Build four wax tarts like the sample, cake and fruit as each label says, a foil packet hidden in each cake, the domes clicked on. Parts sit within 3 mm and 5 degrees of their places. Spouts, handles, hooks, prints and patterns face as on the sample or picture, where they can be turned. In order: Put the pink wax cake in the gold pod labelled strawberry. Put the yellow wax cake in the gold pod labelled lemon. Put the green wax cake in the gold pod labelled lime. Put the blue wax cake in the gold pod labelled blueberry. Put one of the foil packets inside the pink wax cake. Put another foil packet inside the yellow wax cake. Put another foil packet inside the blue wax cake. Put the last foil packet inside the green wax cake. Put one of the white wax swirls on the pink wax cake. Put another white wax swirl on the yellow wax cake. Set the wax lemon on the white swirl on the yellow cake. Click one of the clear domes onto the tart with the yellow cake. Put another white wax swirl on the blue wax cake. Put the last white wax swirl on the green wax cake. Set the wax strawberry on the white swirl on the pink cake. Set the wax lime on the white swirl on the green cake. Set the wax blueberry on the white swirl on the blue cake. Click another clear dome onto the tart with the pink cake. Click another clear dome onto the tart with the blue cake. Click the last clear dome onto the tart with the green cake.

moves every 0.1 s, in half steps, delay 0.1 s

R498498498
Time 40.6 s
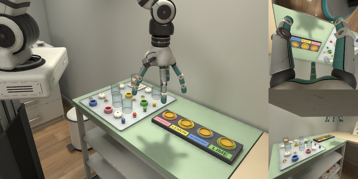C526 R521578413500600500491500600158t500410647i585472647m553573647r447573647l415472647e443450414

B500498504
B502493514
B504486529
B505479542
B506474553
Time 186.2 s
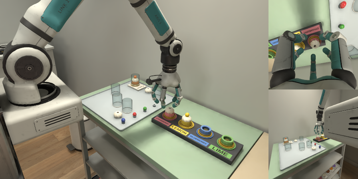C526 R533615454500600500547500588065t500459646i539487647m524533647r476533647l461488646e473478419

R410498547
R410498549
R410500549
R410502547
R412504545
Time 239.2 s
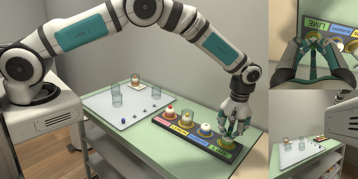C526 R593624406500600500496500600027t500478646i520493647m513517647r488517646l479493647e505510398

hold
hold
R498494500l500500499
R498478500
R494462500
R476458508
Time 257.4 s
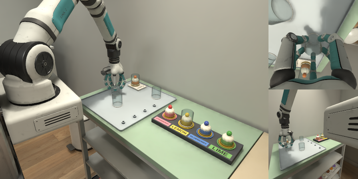C526 R475631523500600500496500600051t500466647i532489647m520527647r480527647l467489647e450494457

Rt500508497
R502490496
R506476492r507491496
R520464476r506491496
R540462456
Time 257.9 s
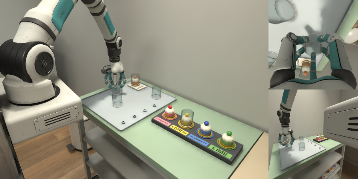C526 R477627521500600500496500600049t500467646i531490646m519526646r481526646l468490646e450491454

R557464443
R567466435
R569468431
R569470431
R569472431498500500500
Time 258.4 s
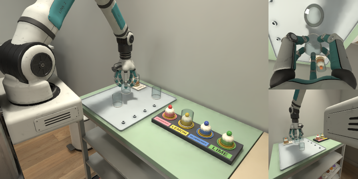C526 R493619506500600501496499600049t500467646i531490646m519526646r481525646l468490646e455484445

R571472431
R571472429
R569472429
R569474429
R571476429
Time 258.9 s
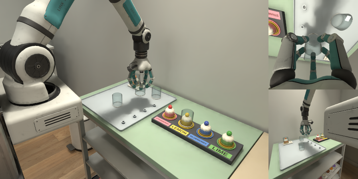C526 R514611485500600500496500600049t500467646i531490646m519526646r481525646l468490646e463478431

R571476429
R571476431
R571478429
R571482429m493491496r506492497l511502496
R567488433
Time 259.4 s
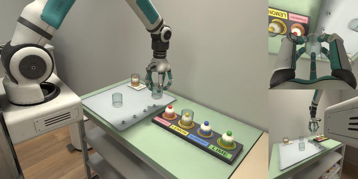C526 R534605466500600500496500600049t500467646i531490646m519526646r481526646l468489646e469477422

R561494439
R544504452
R526514472
R510514488
R502506496
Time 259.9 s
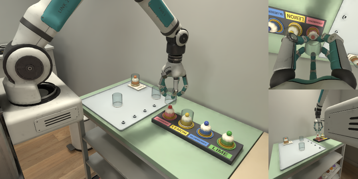C526 R544607456499600500496500600049t500467646i531490646m519526646r481526646l469489646e475479418

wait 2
Rm495492496r507491496l510504496
hold
R498500498
R498514500
R498528500
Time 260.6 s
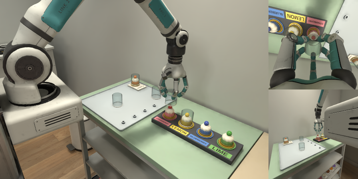C526 R544609456500600500496500600048t500467646i532490646m519526645r481526646l469489646e476480419

R500542500
R500548498
R498548498
R500540498
R500526498
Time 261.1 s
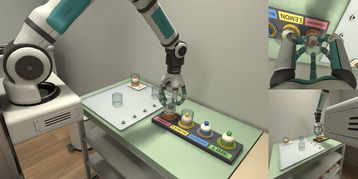C526 R544621456500600499496501600049t500467646i532490646m519526646r481526646l468489646e481486422

R498514498
R498508498
R498508498
hold
hold
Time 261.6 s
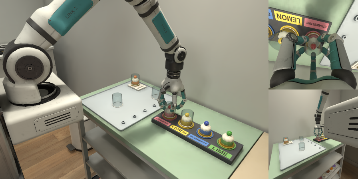C526 R544624456500600500496500600050t500466646i532490646m520526646r481526646l468489646e482488422

R500498498
hold
R500500498
R498506498
R498514498
R498518498
R498522498
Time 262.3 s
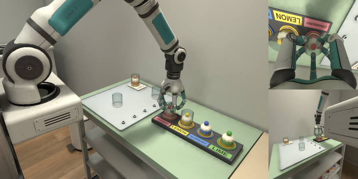C526 R544625456500600500497500600050t500466646i532490646m520526645r481526646l468489646e483489423

R498522498
R498520496
R498514496
R498506496
R498502496
R498498496
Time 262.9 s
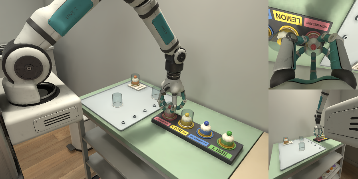C526 R544625456500600500497500600050t500466646i532489646m520526645r481526646l469489645e483489423

R498498498502500500500
R498498498
hold
hold
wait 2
R498500498
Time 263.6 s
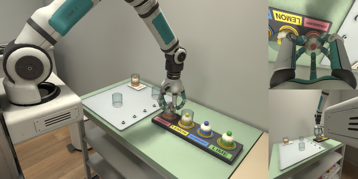C526 R544625456500600500497500600052t500465646i533489646m520527646r481527646l467489646e483488422

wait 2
Rt500504499i494502498m496495498r504495498l505502498
Rt500499500i499500500m500499500r500499500l501500500
Ri501500500m500501500r500501500l499500500
Rt500499500i501500500m501501500r500501500
R498500498t500499500i501500500r500501500l499500500
Rt500499500i501500500m501501500r499501500
Rt500496500i504499500m502503500r497503500l496498500
Rr497503500l496498500
Rr498502500
Ri502499500m501502500r498503500l498500500
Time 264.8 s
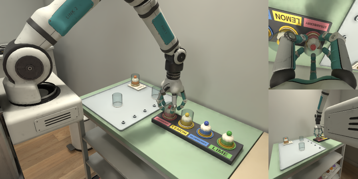C526 R544625456500600500497500600061t500461646i537488646m523530646r478531647l463487646e483488422

Rt500499500
Ri501500501m501502501
R500488498l499500501
R500472498t500499500i501500500
R496456500
R492442504
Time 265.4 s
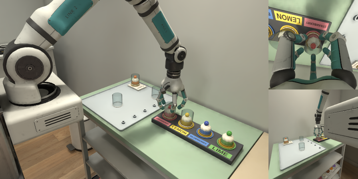C526 R544621456500600500497500600065t500459646i538488647m524533647r476533647l461487647e480485421

R474448512
R448472525
R428492537
R418500543
R416502543
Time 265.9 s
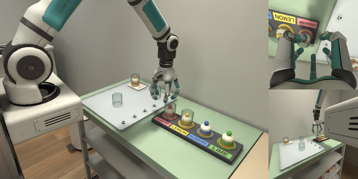C526 R532613463500600500497500600065t500459646i539487646m524533647r476533647l461487647e470478423

R414504543
R414502545
R414502545
R414502545
R414504543500500502500
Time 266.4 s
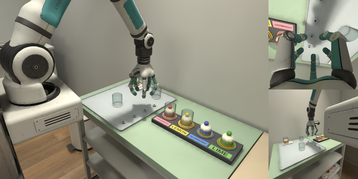C526 R510614475501600500497500600065t500459646i539487646m524533647r476533647l461487647e462475427

R414506543
R414508543
R420510541
R430512535
R448516525
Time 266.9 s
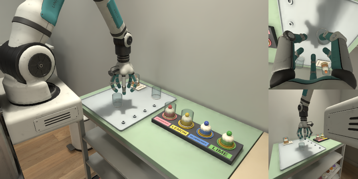C526 R485617488500600500497500600065t500459646i539487646m524533647r476533647l461487647e451475435

R470518514
R486516504
hold
hold
hold
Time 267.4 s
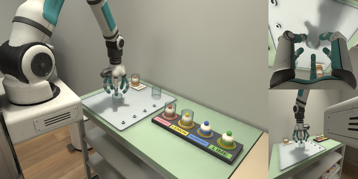C526 R479621491500600500497500600065t500459646i539487646m524533647r476533647l461487647e450476438

hold
hold
R502498498
hold
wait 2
R500510498
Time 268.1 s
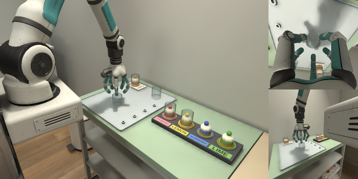C526 R479621491500600500497500600065t500459646i539487646m524533647r476533647l461487647e450476438

R500522496
R500534496
R498538498
R498532498
R500520496
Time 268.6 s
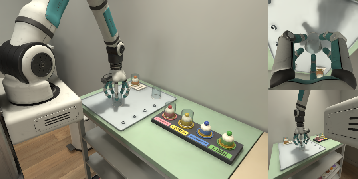C526 R479629491500600500497500600065t500459646i539487646m524533647r476533647l461487647e453481443

R500510496
hold
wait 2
Rt500503500i497501500m498497500r502497500l504501500
Rt500504500i496501500m497496500r503496500l505502500
Rt500504500m497496500r503496500l505502500
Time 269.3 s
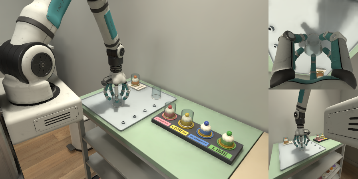C526 R479631491500600500497500600063t500460646i538488646m523532647r477532647l463488647e453482444

Rt500504500i496501500m497496500r503496500l505502500
Rt500504500i496501500m497496500r503496500l505502500
Rt500504500i496501500m497496500r503496500l505502500
Rt500504501i496501501m499500500r500499500l501500500
Rt500501499i498501499m497497498r502497498l504501498
Rt500504498i493502497m494493496r505493496l509503496
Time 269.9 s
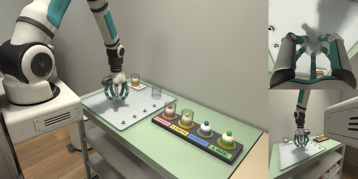C526 R479631491500600500497500600053t500466647i533489647m521528647r480528647l468490648e453482444

Rt500507496i489504495m491488494r508488494l514504494
R500488498t500508497r508489495l513505495
R502470496m492490496r508490496
R514452488500502500500
R532440474500504500500
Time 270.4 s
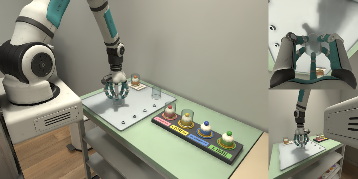C526 R480627491500600500497500600050t500466646i531490646m520526646r481526646l470490646e452478440

R552440461500506500500
R566448451500508500500
R577458445500510500500
R581466441500510500500
R581472441500510498500
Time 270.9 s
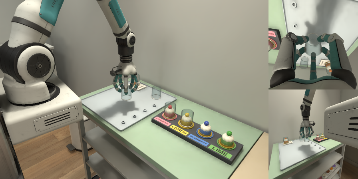C526 R494614481500600500503500600050t500467646i531490646m520526646r481526646l470490646e454473429

R583476441500510498500
R583480439498510500500
R583482439498512500500
R583484439500512498500
R583486439500510498500
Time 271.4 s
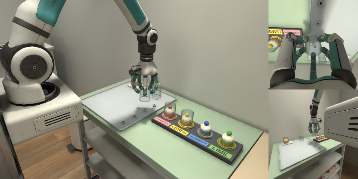C526 R519608463499600500514500599050t500467646i531490646m520526646r481526646l470490646e463472419

R583488437500510500500
R585488439500510500500
R585490439498510498500
R583490439498510498500
R583492439500510498500
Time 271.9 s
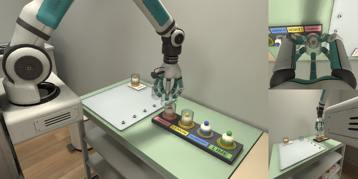C526 R540605448500600500523500597050t500467646i531490646m520526646r481526646l470490646e471476414

R583492439500510498500
R583494439500512500500
R583496439500512500500
R579500441500510498500
R571504447498508498500
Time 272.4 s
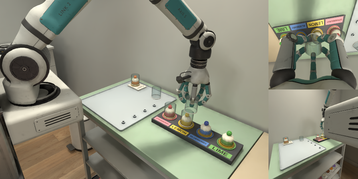C526 R566604430499600501534500594050t500467646i531490646m520526646r481526646l470490646e486485407

R554512461498506498500
R530518478500504500500
R512516490
hold
hold
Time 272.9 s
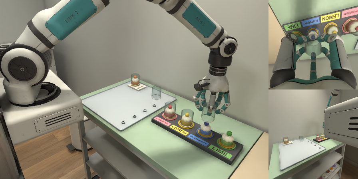C526 R576608423499600500537500593050t500467646i531490646m520526646r481526646l470490646e492491405

R498498500500500498500
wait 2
Rt500508497i489503496m491491496r507491496l510504496
hold
R496498500
hold
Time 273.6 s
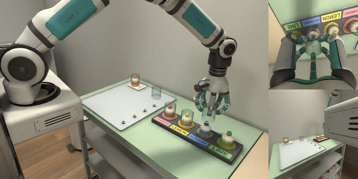C526 R576608423500600500537500593050t500467646i531489646m520526646r481527646l470490646e491491405

hold
hold
R498514500
R498530498
R498542498
R498548498
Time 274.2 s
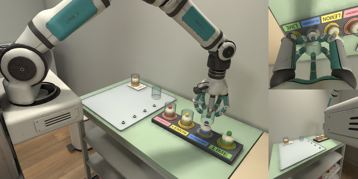C526 R576612423500600500537500593050t500467646i531490646m520526646r481527646l470490646e493493405

R498546500
R498538500
R498526500
R498516498
R500508498
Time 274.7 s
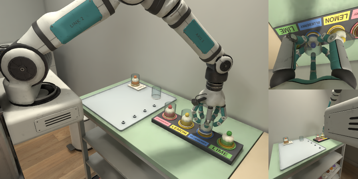C526 R576623423500600500537500593050t500467646i531489646m520526647r481527646l469490646e497498406

R498506500
R498506500
hold
hold
hold
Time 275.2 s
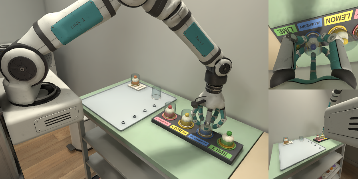C526 R576624423500600500537500593050t500467646i531489646m520526647r481527646l469490646e497499406

hold
hold
R498506498
R498514498
R498518500
R498522500
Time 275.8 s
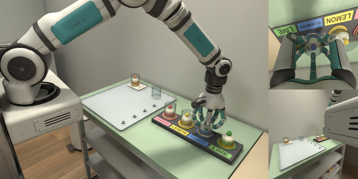C526 R576625423500600500537500593050t500467646i531489646m520526647r481527646l469490646e498500406

R498522498t500507498i490504496m492490495r508490495l513504495
hold
R496514498
R496506498
R496500498
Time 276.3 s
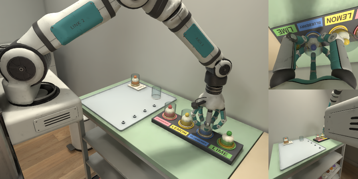C526 R576625423500600500537500593050t500467646i532489645m520526646r481526646l469489646e498500406

R496496498
hold
hold
hold
Rt500504499i494502498m496495498r504495498l507502498
R498498500t500500499i499500500m500499500r500499500l501500500
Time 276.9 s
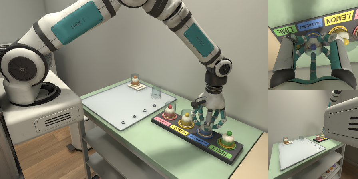C526 R576625423500600500537500593050t500466646i532489646m520526646r481527646l469489646e497499406

Rt500499500i501500500m500501500r500501500l499500500
Ri501500500m500501500
Rt500499500i501500500m500501500r500501500l499500500
Rt500499500i501500500m501501500r500501500
Rt500495500i504499500m503504500r497504500l495498500
Ri505499501m503505500r496505500l493498500
Ri504499500m502504500l495498500
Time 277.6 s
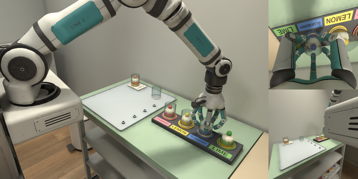C526 R576625423500600500537500593061t500461646i536488646m523531647r478531646l464488647e497499406

Rr498502500l497499500
Ri501500500
hold
R498488498
R498470500
R498450502t500499501
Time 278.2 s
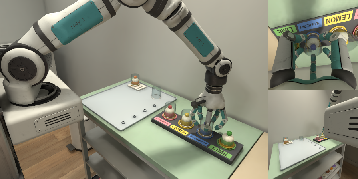C526 R576624423500600500537500593065t500460646i539488646m524533647r476533646l461487647e497499406

R496430506
R488434522
R478460546
R465488568
R459500584
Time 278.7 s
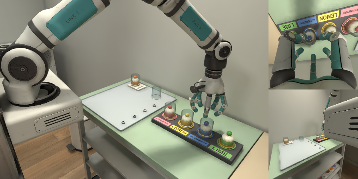C526 R574610428500600500537500593066t500459647i539488646m524533647r476533646l461487647e491491408

R455504590
R455504592
R455504592
R455504592
R455504590
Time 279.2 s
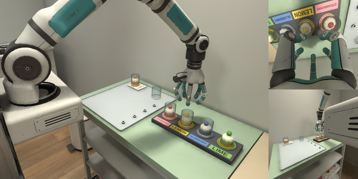C526 R562611453500600500537500593066t500459647i539488646m524533647r476533646l461487647e486490419

R457504590
R457506592
R455506592
R457506590
R457506590
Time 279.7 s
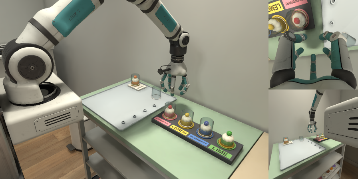C526 R549613481500600500537500593066t500459647i539488646m524533647r476533646l461487647e481493433

R455508590
R455510590
R459512584
R463514576
R471516556
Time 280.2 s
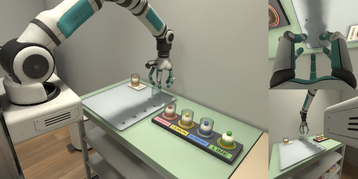C526 R538617506500600500537500593066t500459647i539488646m524533647r476533646l461487647e476500445

R484518532
R494514514
R498506502
hold
hold
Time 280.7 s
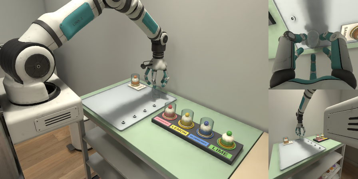C526 R534621513500600500537500593066t500459647i539488646m524533647r476533646l461487647e476504448

hold
hold
R502498496
hold
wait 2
R498508496
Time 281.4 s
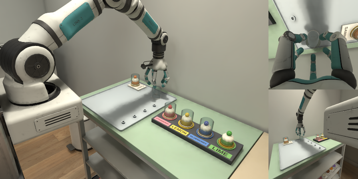C526 R535621512500600500537500593066t500459647i539488646m524533647r476533646l461487647e476504448

R498522496
R500534496500502500500
R500538498
R500532498500500500500
R498522498
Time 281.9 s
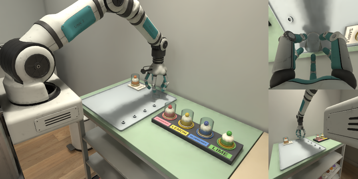C526 R535629512500600500538500593066t500459647i539488646m524533647r476533646l461487647e478509450

R500508498
hold
R500498496
hold
Rt500503500i499500500m499499500r501499500l502501500
Rt500506500i496501500m497496500r503496500l505502500
hold
